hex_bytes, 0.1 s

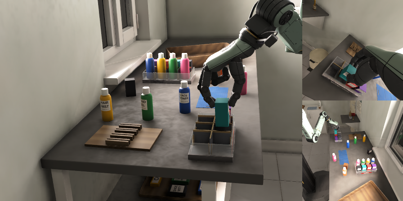R 167 343 931, 0 100 0, -97 0 23, 29, tips 20 33 148, 30 81 150, 9 80 150, -13 51 67. Base. Camera 482, -2 34 94, 100 6 0

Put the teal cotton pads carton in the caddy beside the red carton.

7FF7F384F8027FF7E2E05800800800800800800800800800800800800800800800
